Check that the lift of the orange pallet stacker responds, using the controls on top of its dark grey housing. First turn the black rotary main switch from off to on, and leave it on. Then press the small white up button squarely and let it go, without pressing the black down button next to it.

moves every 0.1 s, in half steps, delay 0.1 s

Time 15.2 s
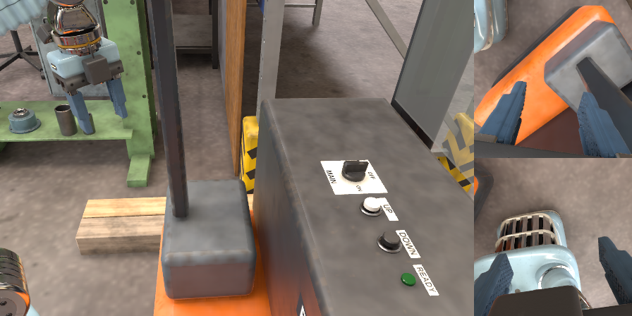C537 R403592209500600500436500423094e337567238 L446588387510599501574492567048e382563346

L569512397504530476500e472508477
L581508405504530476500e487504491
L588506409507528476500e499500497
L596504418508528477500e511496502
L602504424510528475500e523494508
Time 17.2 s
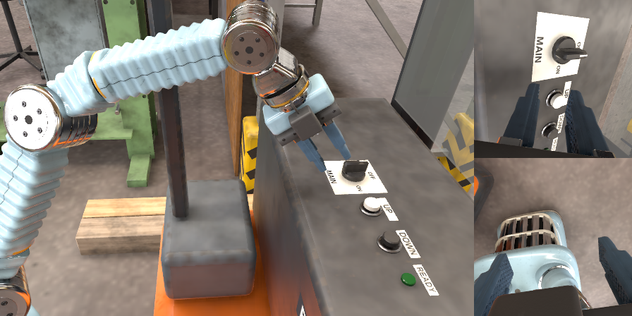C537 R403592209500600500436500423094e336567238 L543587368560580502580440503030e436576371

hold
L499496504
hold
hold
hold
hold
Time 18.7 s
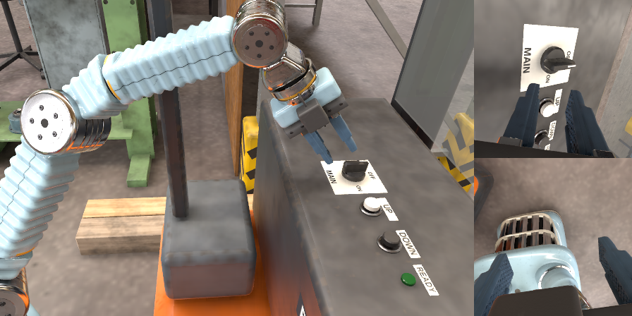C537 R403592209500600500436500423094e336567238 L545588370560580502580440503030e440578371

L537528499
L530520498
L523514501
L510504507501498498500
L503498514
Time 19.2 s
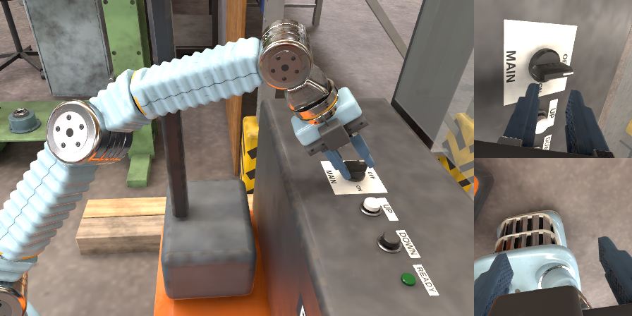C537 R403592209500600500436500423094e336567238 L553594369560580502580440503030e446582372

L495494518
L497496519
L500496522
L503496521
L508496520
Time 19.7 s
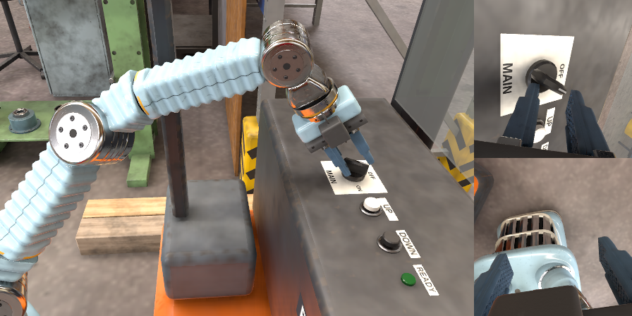C537 R403592209500600500436500423094e336567238 L553594373560580503580440504030e446583372

L512496515
L509496508
hold
L501496503
hold
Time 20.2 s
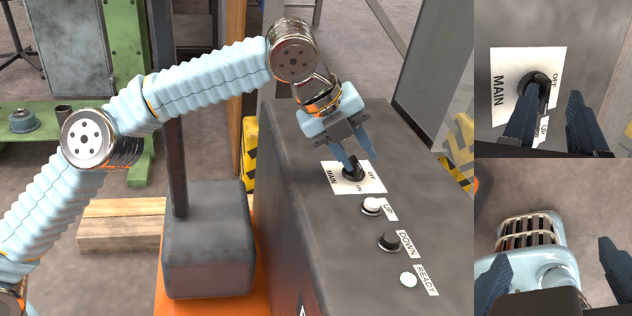C537 R403592209500600500436500423094e336567238 L555594376560580503580440504031e450585372

hold
L491488499
L481480492
L477470473
L484470453500500500470
R498498499 L496480437
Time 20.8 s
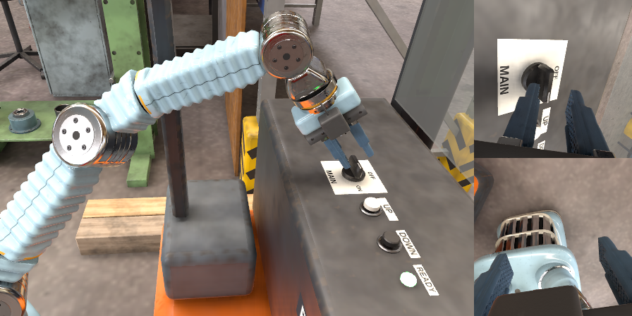C537 R403592209499600500436500423094e336567238 L552590371560580503580440504026e447583370

L507492432499500502500
L513506434501498503500
L517514439499498504500
L519520455
L518520473501498503500
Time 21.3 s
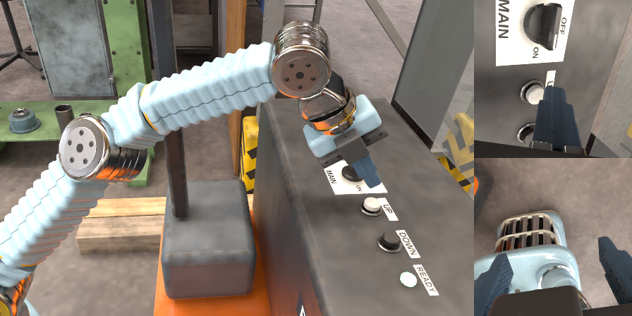C537 R403592209499600500436500423094e336567238 L556592357558581503581442505000e454585363

L509520490e513514502
L502518497e501506513
L497516501e491498520
L497512501e490494515
L498512499e492496512
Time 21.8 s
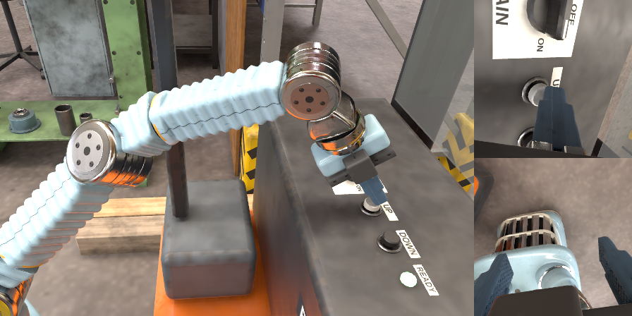C537 R403592209499600500436500423094e336567238 L558597355557582504582442505000e454587364

L497510501e494496508
hold
L497502501
hold
hold
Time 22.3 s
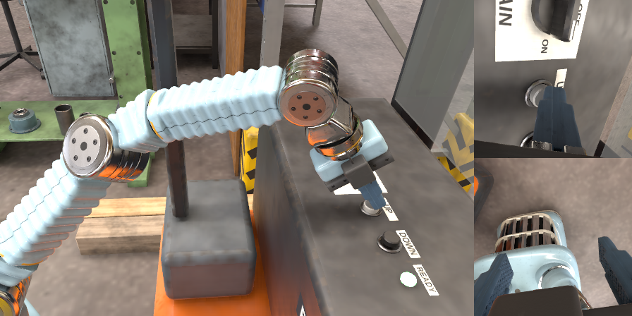C537 R403592209499600500436500423094e336567238 L558599355558581504581442505000e453586366

L496484499
L493468500
L479452498
L465448498500500500540
L447446496500500500540
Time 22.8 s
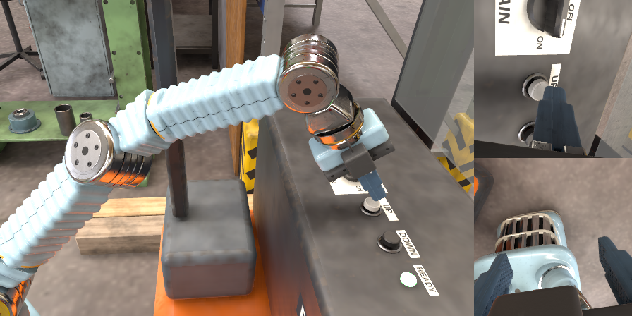C537 R403592209499600500436500423094e336567238 L556593355557582504582442505000e454586364

L437450496500500500540
L436458498500500500540
L442466497500500500540
L456478497499500502540
L469486499499500502535
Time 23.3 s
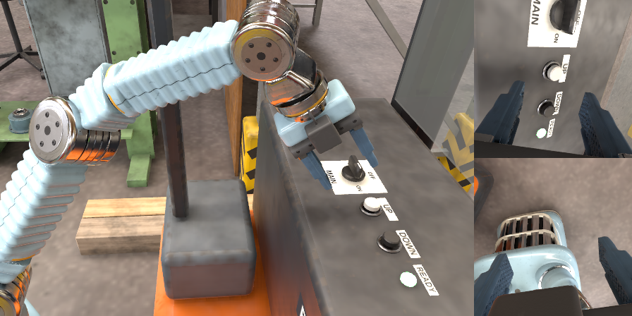C537 R403592209499600500436500423094e336567238 L542583354558582504581442505066e443578366

L483492500
hold
hold
hold
hold
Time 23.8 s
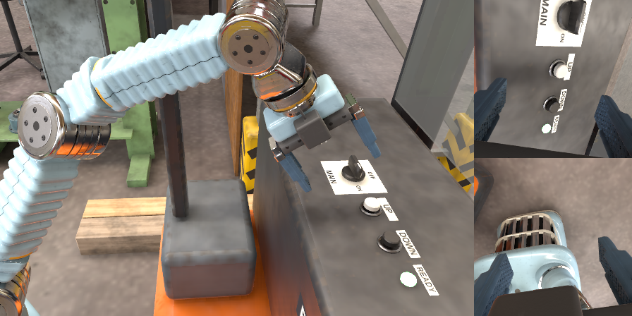C537 R403592209499600500436500423094e336567238 L540583354557582504582443505094e439576366

hold
hold
hold
hold
hold
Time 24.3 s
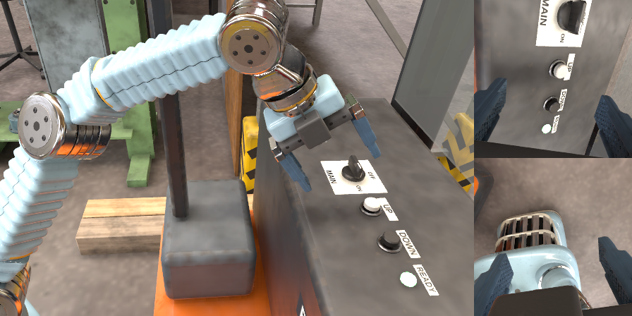C537 R403592209499600500436500423094e336567238 L540583354557582504582443505094e439576366

hold
hold
hold
hold
hold
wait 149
done
